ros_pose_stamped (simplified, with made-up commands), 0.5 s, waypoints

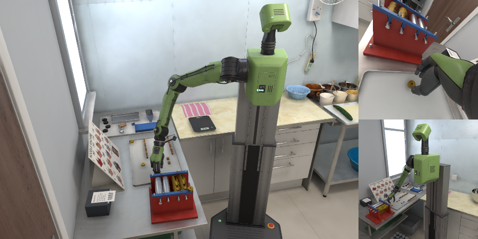R 171 -542 903, -2 3 -100, 98 -18 -3, 34, tips 15 22 125, 24 71 125, 6 71 126, -10 40 66. Base. Camera 1461 -191 1973, -86 -15 -49, -15 99 -3
pose: {position: {x: 0.1707, y: -0.5416, z: 0.9029}, orientation: {x: -0.768, y: -0.640, z: 0.000, w: 0.018}}
gripper: {position: 0.0341}
thumb: {thumb_x: 0.0151, thumb_y: 0.0220, thumb_z: 0.1245}
index: {index_x: 0.0238, index_y: 0.0709, index_z: 0.1251}
middle: {middle_x: 0.0059, middle_y: 0.0713, middle_z: 0.1257}
ring: {ring_x: -0.0098, ring_y: 0.0405, ring_z: 0.0659}
base: {forward: 0.0000, left: 0.0000, turn_left: 0.000}

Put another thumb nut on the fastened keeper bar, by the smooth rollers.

pose: {position: {x: 0.1705, y: -0.5433, z: 0.8600}, orientation: {x: -0.836, y: -0.549, z: 0.002, w: 0.001}}
thumb: {thumb_x: 0.0152, thumb_y: 0.0219, thumb_z: 0.1245}
index: {index_x: 0.0239, index_y: 0.0718, index_z: 0.1251}
middle: {middle_x: 0.0059, middle_y: 0.0713, middle_z: 0.1256}
ring: {ring_x: -0.0098, ring_y: 0.0406, ring_z: 0.0663}
